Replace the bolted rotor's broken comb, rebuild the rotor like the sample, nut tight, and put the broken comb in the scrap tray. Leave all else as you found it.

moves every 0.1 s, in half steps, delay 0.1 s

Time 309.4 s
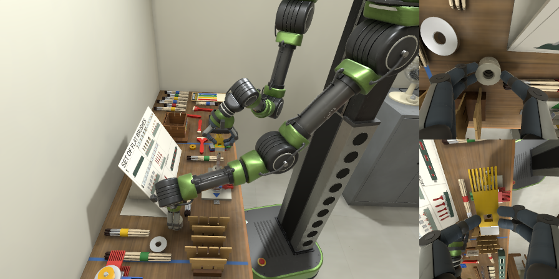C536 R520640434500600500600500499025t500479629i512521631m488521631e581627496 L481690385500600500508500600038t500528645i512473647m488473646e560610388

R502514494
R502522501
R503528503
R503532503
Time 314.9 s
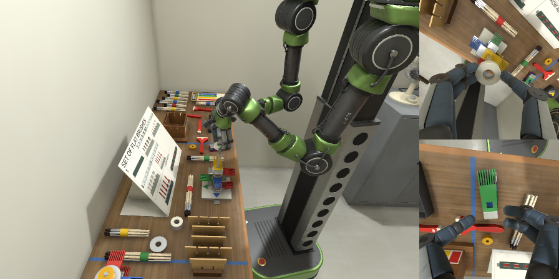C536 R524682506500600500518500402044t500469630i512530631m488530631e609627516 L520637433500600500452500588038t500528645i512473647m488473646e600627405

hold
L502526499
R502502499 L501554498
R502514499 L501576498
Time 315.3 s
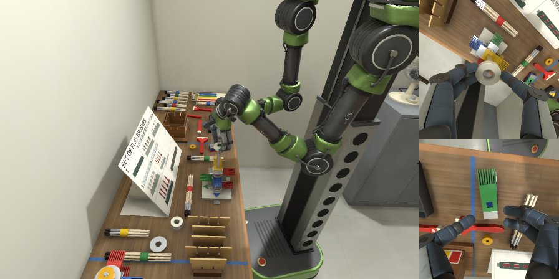C536 R524682506500600500518500402044t500469630i512530631m488530631e608627516 L520639432500600500452500588038t500528645i512473647m488473646e601627405

R504528499 L502580499
R504538499 L502576499
R504544499 L504570499
R502544499 L502560501
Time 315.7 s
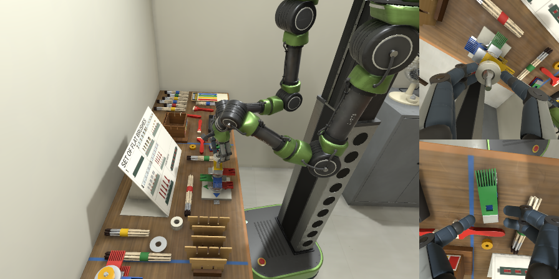C536 R524687505501600500518500402044t500469630i512530631m488530631e609627516 L520652432500600500452500588038t500528645i512473647m488473646e607628403

R502544499 L502550501
R502536499 L502536501
R502528499 L502526501t500491498i500507499m500507499
R502516501 L502516501t500497500i500502500m500502500
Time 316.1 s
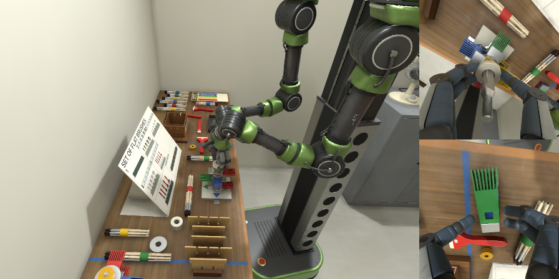C536 R524694505501600500518500402044t500469630i512530631m488530631e608627516 L520661432500600500452500588038t500528645i512473647m488473646e610628403

R502508501 Lt500501500i500499500m500499500
Lt500502500i500498500m500498500
Lt500503500i500497500m500497500
Lt500504500i500496500m500496500
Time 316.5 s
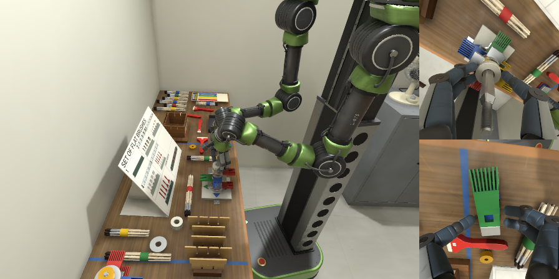C536 R524695505501600500518500402044t500469630i512530631m488530631e608627516 L520662432500600500452500588042t500530645i512471647m488470647e611628403

Lt500506500i500495500m500495500
hold
Lt500503500
hold
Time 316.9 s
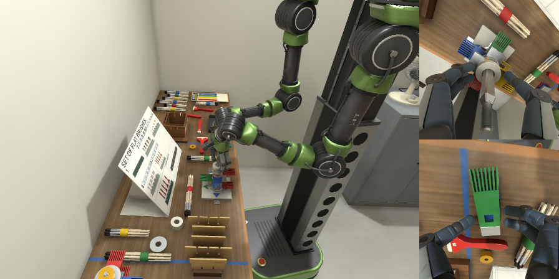C536 R524695505500600500518500402044t500469630i512530631m488530631e608627516 L520662432500600500452500588053t500536645i512466647m488466647e611628403

Rt500505500i500495500m500495500
Rt500511500i500488500m500488500
Rt500506498i500496499m500496499
Rt500503500i500497500m500498500
Rt500502499i500498499m500498499
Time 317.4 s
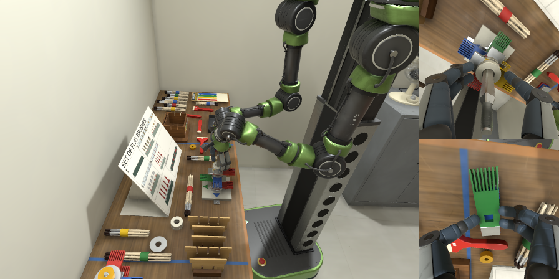C536 R524695505500600500518500402030t500477629i512523631m488524631e608627516 L520662432500600500452500588053t500536645i512466647m488466647e611628403

Rt500504499i500496499m500496499
hold
hold
Rt500503499i500497499m500497499
hold
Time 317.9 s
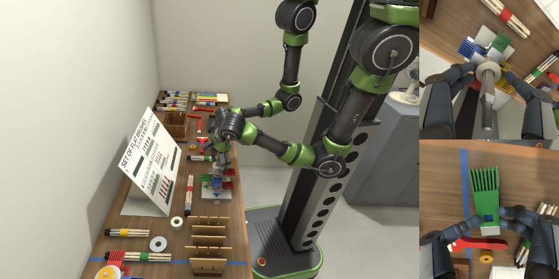C536 R524695505500600500518500402026t500479628i512522630m488522630e608627516 L520662432500600500452500588053t500536645i512466647m488465647e611628403

R502498501t500504499i500496499m500496499
R502496501
Rt500505498i500495498m500495498
R502494501t500506497i500495498m500495498
Rt500507497i500494498m500494498
R502494499
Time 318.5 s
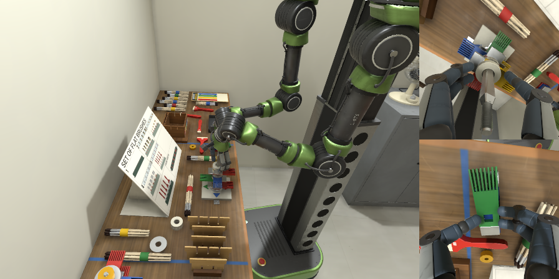C536 R524695505501600500518500402025t500479629i512521630m488521630e608627516 L520662432500600500452500588053t500536645i512466647m488465647e611628403

R502494499t500508496
Rt500509495i500493497m500493497
R502496501t500510495
Ri500492497m500492497
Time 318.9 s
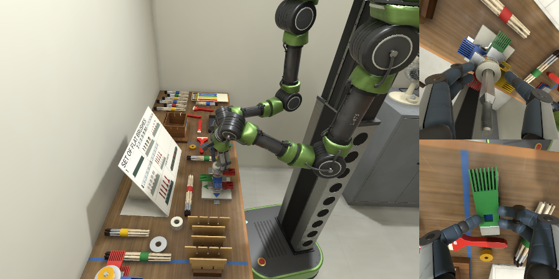C536 R524694505500600500518500402025t500479629i512521631m488521631e608627516 L520662432500600500452500588053t500536645i512466647m488465647e611628403

Rt500511494
Ri500491496m500491496
Rt500512494
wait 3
Rt500511494
R501496498 L501500498
hold
hold
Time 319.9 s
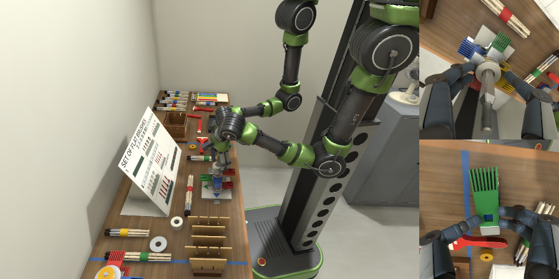C536 R524694505501600500518500402025t500479629i512521631m488521631e608627516 L520662432500600500452500588053t500536645i512466647m488465647e611628403

hold
R502494499 L502492501
R502488499 L502484501
R502480501 L502472501
R500472500498502501500 L501464498
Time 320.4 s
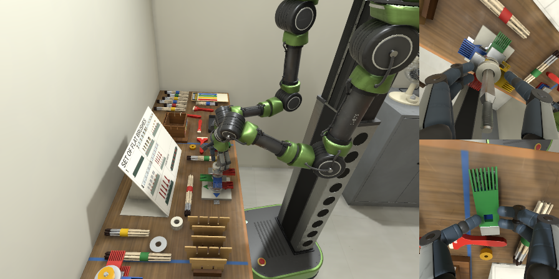C536 R524693505500600500518500402025t500479629i512521631m488521631e608627516 L519662432500600500452500588053t500536645i512466647m488465647e610628403

R500470494492520500500 L489464488500504500500
R498472487484538499500 L470472474499508502500
R498478479475558499500 L442490448501514504500
R502486473470570502500 L419506422501520504500
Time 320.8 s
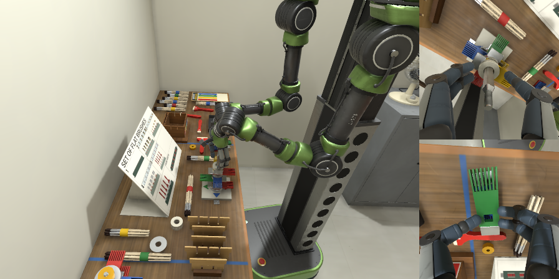C536 R524689504500600496509496400025t500479629i512521631m488521631e607627515 L518656431499600500454500589053t500536645i512466647m488465647e607628403

R505490468467580505500 L398520399503526505500
R510492465466584509500 L392530385505532506500
R513492462467588511500 L390538378504534507500
R516490461471590514500 L392544377504534507500
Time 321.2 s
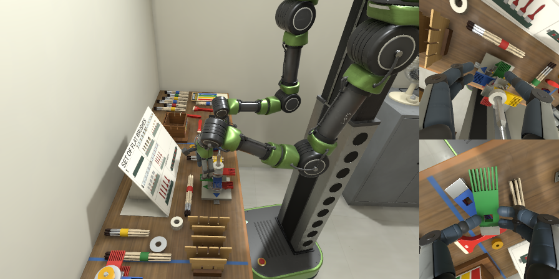C536 R524687499492597479466477409025t500479629i512521631m488521631e607627514 L502659415497600502467497594053t500536645i512466647m488465647e592626401

R514486458475594514500 L400550381503532505500
R513480456478596512500 L412556389503532503500
R510472453481598509500 L435566404500532500500
R508462450484598506500 L460574424496532499500
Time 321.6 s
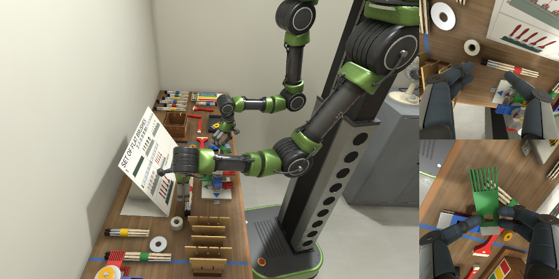C536 R526685491470592474427461444025t500479629i512521631m488521631e614626515 L484667395495600505486494599053t500536645i512466647m488465647e573619393

R506454450485598502500 L491580453491530495500
R505446449486596498500 L514578479488526492500
R503440449487594494500 L520556495489518495500
R499436448488590490500
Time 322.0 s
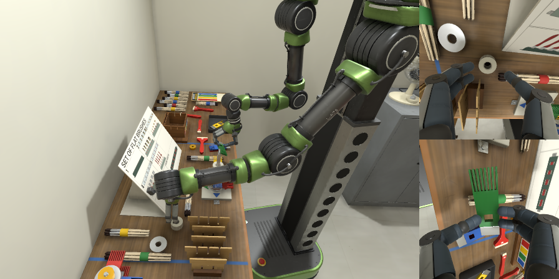C536 R526678483457589488410456496025t500479629i512521631m488521631e615625519 L479681385499600503504497600053t500536645i512466647m488465647e562612388

R496432444487586488500
R492428441487584486500 L502502501500500500500
R491424439486578485500
R490424436486574483500
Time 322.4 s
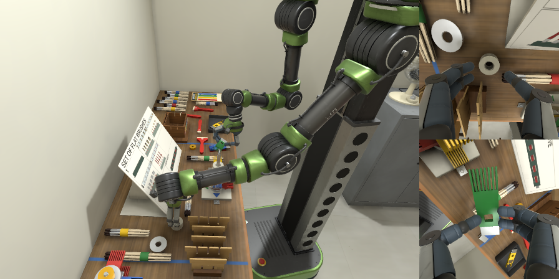C536 R525667474460592504419463544025t500479629i512521631m488521631e608627519 L481685385500600500508500600053t500536645i512466647m488465647e562611389

R488422434487570481500
R485422431487566480500
R483422430485562479500
R483424430485558479500
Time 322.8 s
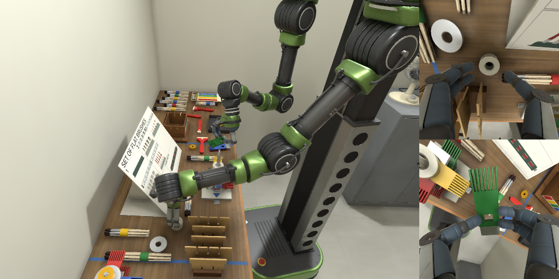C536 R523654462473596511442475577025t500479629i512521631m488521631e596628513 L481685385500600500508500600053t500536645i512466647m488465647e562611388

R484428428483556478500
R482434426483554480500
R483448424484552483500
R484464420484550485500
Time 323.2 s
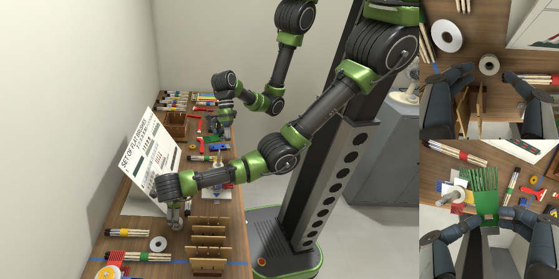C536 R520642450489599509469488594025t500479629i512521631m488521631e582628504 L481685385500600500508500600053t500536645i512466647m488465647e562611388

R486488421485546487500
R489506426486540490500
R494512448492526493500
R497506474
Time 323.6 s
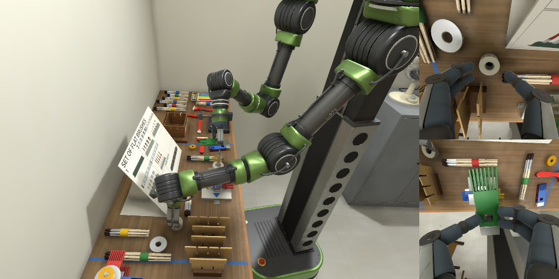C536 R518638436499600502495498600025t500479629i512521631m488521631e576626498 L481685385500600500508500600053t500536645i512466647m488465647e562611388

hold
hold
hold
hold
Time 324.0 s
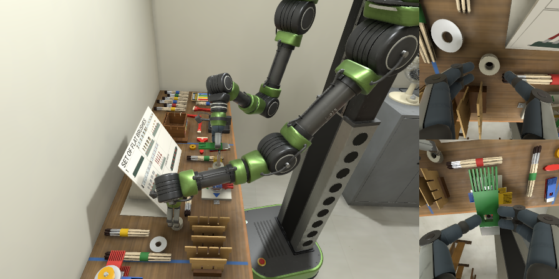C536 R517639432500600501501499600025t500479629i512521631m488521631e575626497 L481685385500600500508500600053t500536645i512466647m488465647e562611388

hold
R501500502
hold
hold
R503498503
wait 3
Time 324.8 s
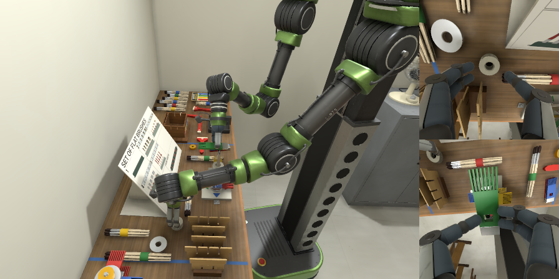C536 R517639433500600500501500600025t500479629i512521631m488521631e576626497 L481685385500600500508500600053t500536645i512466647m488465647e562611388

R509502498
R513506498
R513510498
R508514500
R504522501
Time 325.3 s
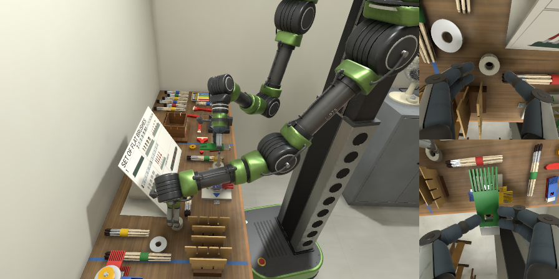C536 R518640432500600500501500600025t500479629i512521631m488521631e577626498 L481685385500600500508500600053t500536645i512466647m488465647e562611388

R504528501
R502532501
R504532501
R502528501
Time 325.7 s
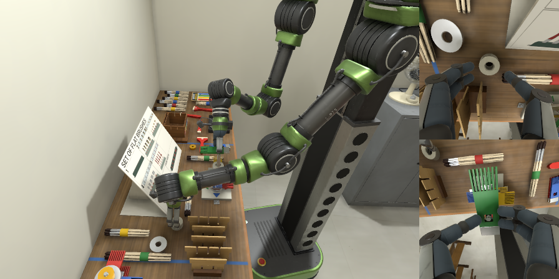C536 R519645432500600501501499600025t500479629i512521631m488521631e579627499 L481685385500600500508500600053t500536645i512466647m488465647e562611388

R501522502
R501518502
R501520502 L502500501
R501534502 L501516502
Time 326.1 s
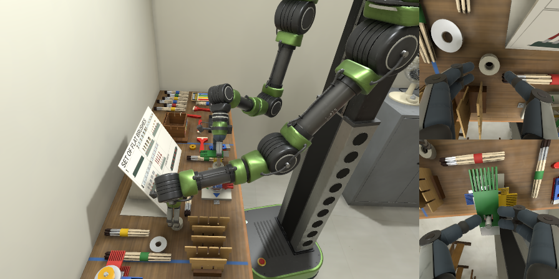C536 R519649432500600500501500600025t500479629i512521631m488521631e580627501 L481685385500600500508500600053t500536645i512466647m488465647e562611388

R502548501 L501532504
R502552501 L501538504
R502546501 L501534502
R501534502 L502526501
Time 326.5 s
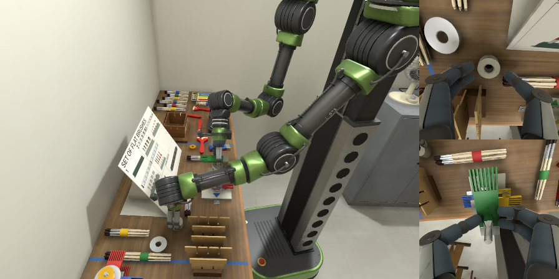C536 R519656432500600501501499600025t500479629i512521631m488521631e582628502 L481689385500600500508500600053t500536645i512466647m488465647e560610388

R501524502 L502520501
R501514502
hold
hold
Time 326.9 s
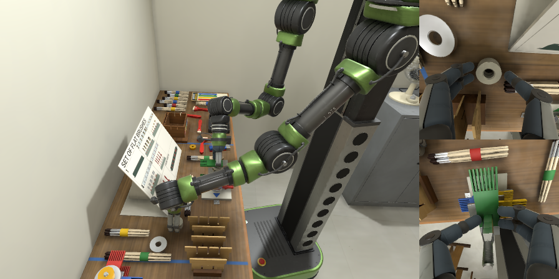C536 R519662432500600501501499600025t500479629i512521631m488521631e583628503 L481693385500600500508500600053t500536645i512466647m488465647e559609388

Rt500509495i500493497m500493497 Lt500496500i500505500m500504500
Rt500503498i500498499m500498499 Lt500495500m500505500
R502500501t500499500i500501500m500501500 L501500502t500495500i500506500m500505500
Rt500498500i500502500m500502500 Lt500495500i500505500m500505500
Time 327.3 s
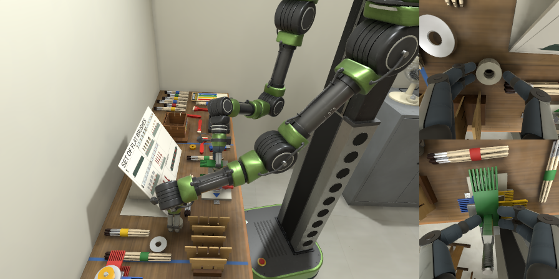C536 R519662432500600500501500600025t500479629i512521631m488521631e583628503 L481693385500600500508500600046t500533645i512469647m488469647e559609388

Rt500496500i500504500m500504500 Lt500499500i500502500m500501500
Rt500491501i500508500m500508500 L502498501t500491498i500507498m500507498
Lt500482495i500514496m500514497
Lt500477492i500519494m500518495
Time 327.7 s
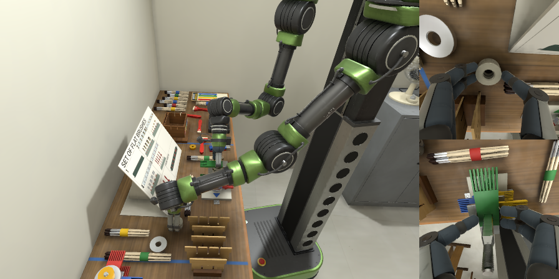C536 R519662432500600500501500600036t500473629i512526631m488526631e583628503 L481694385500600500508500600039t500529645i512473647m488472646e559609388

Rt500497500 Lt500481493i500517495m500515496
Lt500482495i500516496
Lt500485495i500515496m500514496
Lt500486496i500514496
Li500513497m500512497
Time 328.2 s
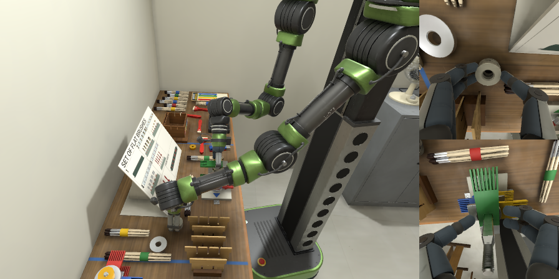C536 R519662432500600500501500600044t500469629i512530631m488530631e583628503 L481694385500600500508500600038t500528644i512473646m488473646e559609388

Lt500486497
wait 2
Lt500486496i500512497
Lt500487496m500511497
L501496502t500487497
Lt500488497i500511498m500510498
hold
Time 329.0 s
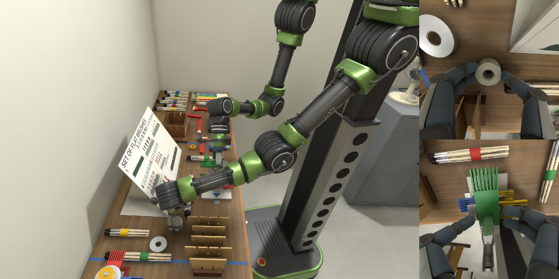C536 R519662432500600500501500600044t500469629i512530631m488530631e583628503 L481693385500600500508500600038t500528645i512473646m488473646e559609388

hold
R501494502
R501490502 Lt500489497
R500484500 Li500510497m500509498
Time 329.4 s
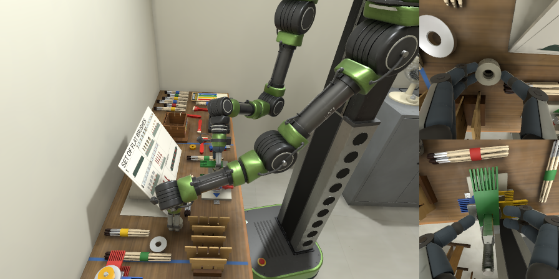C536 R519662432500600500501500600044t500469629i512530631m488530631e583628503 L481693385500600500508500600038t500528645i512473647m488473646e559609388

R504478501500498500500 Lt500490498
R520472502503484503500
R538472505507466504500
R550476515510448507500
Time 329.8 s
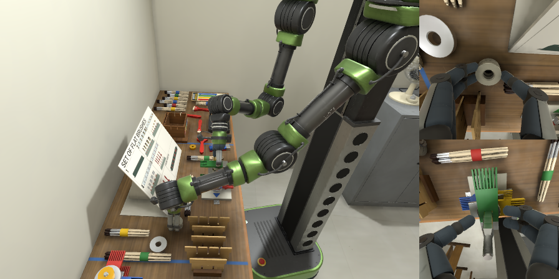C536 R519659432500600501498499600044t500469629i512530631m488530631e583628503 L481693385500600500508500600038t500528645i512473647m488473646e559609388

R552484530512438508500
R548496543514432510500
R543508552515430513500
R538522561514428515500
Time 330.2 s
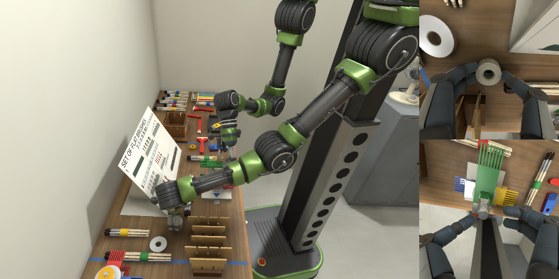C536 R527656436493600506466492594044t500469629i512530631m488530631e585628504 L481693385500600500508500600038t500529645i512473647m488473646e559609388

R533532566514428517500
R530542569511428518500
R525548570511428518500
R523554569511426520500
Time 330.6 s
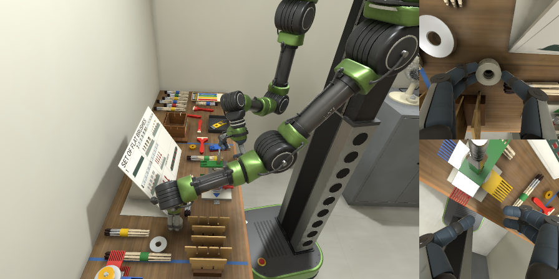C536 R533661447480598509432480570044t500469629i512530631m488530631e592628511 L481693385500600500508500600038t500529645i512473647m488473646e559609388

R519558570509426519500
R515558571507426519500 L502494501
R512558572508424517500 L502488501
R508554571506422516500 L504480501
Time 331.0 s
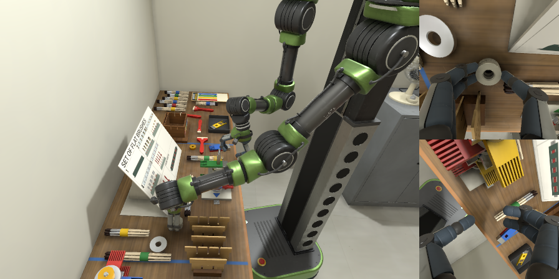C536 R535670459466594502412468534044t500469629i512530631m488530631e603627520 L481693385500600500508500600038t500529645i512473647m488473646e559609388

R506550573506418514500 L502468501500498500500
R502544571507416510500 L497438497501492502500
R499538573508414509500 L492406498501486502500
R499532573509412505500 L497382512503478503500
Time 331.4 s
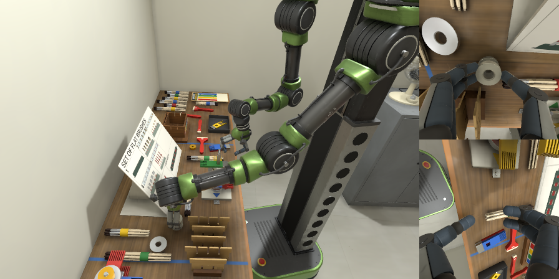C536 R536679471461591487409460490044t500469629i512530631m488530631e613625525 L480688385500600500506500600038t500529645i512473647m488473646e561611388

R497526572510412501500 L508374529501472502500
R494520569514412496500 L534374556502470501500
R490514568517412492500 L557376577500470500500
R487508565522414490500 L579380594501470498500
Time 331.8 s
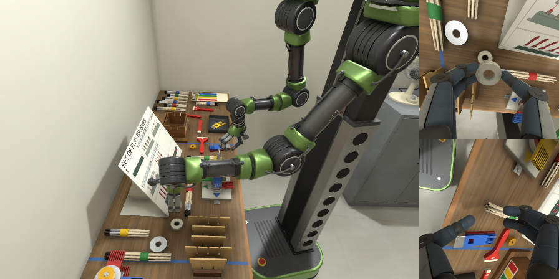C536 R535684483470592474427460444044t500469629i512530631m488530631e619624522 L481668389497600501491499600038t500529645i512473647m488473646e568616391

R486502561526416489500 L592386604501468496500
R486496556528418490500 L601392609501468496500
R484492554532422491500 L607402613501470496500
R485492552533426493500 L608416613501470496500
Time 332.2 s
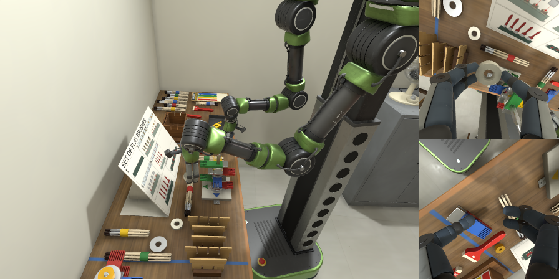C536 R533685494489596476462473411044t500469629i512530631m488530631e615625518 L495648405498600500474499596038t500529645i512473646m488473646e581622398

R486492548533428495500 L607436613501472496500
R489492545530436496500 L602464607501474498500
R491492537527444500500 L591490596501478498500
R495494524518464501500 L562504564501486498500
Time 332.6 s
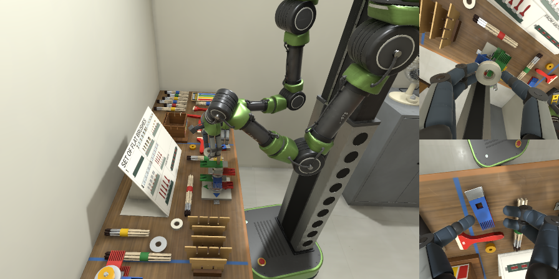C536 R531684503500600492502492400044t500469629i512530631m488530631e613626518 L512636424499600500458500591038t500529645i512473646m488473646e593626404

R499496512 L532504532501492498500
R501498504504494501500 L510502509
Li500509498m500508498
hold
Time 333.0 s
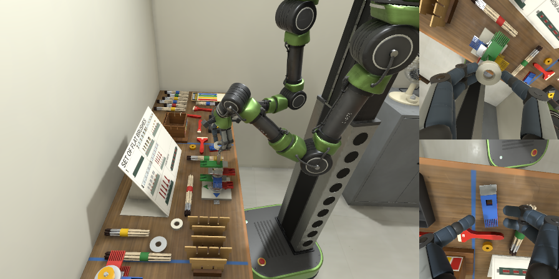C536 R530684506500600500518500402044t500469629i512530631m488530631e614625518 L520637432500600500452500588038t500529645i512473646m488473646e600627405

hold
R502498499
R502500499 L504504501
R502514499 L502530501
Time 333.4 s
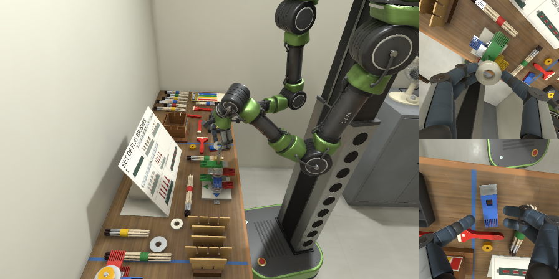C536 R530684506500600500518500402044t500469629i512530631m488530631e614625519 L520637432500600500452500588038t500529645i512473647m488473646e600627405

R502528499 L502558499
R502540499 L502576499
R504544499 L502578499
R504544499 L502568499
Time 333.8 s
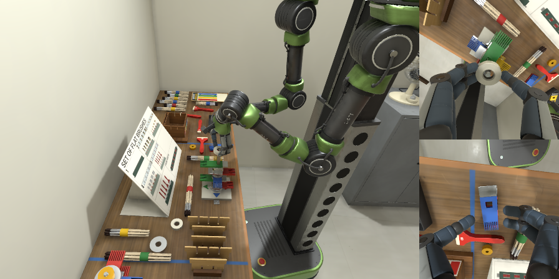C536 R530688506500600500518500402044t500469629i512530631m488530631e614625519 L520644432501600500452500588038t500529645i512473647m488473646e604628404

R502544499 L502556499
R502536499 L502542501
R502528501 L502530501t500492498i500507499m500506499
R502516501 L502518501t500497500i500502500m500502500
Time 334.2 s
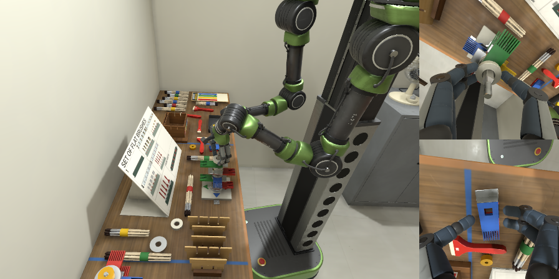C536 R530696506500600500518500402044t500469629i512530631m488530631e613626518 L520656432501600500452500588038t500529645i512473647m488473646e608628403

R502508501 Lt500501500i500499500m500499500
Lt500502500i500498500m500498500
Lt500503500i500497500m500497500
Lt500504500i500496500m500496500
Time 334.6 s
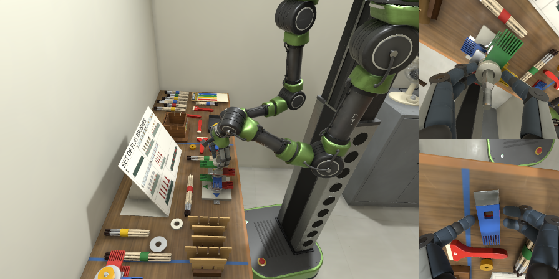C536 R530697506500600500518500402044t500469629i512530631m488530631e613626518 L520657432500600500452500588042t500530645i512472647m488471647e609628403

Lt500506500i500494500m500495500
Lt500504500
Lm500497500
hold
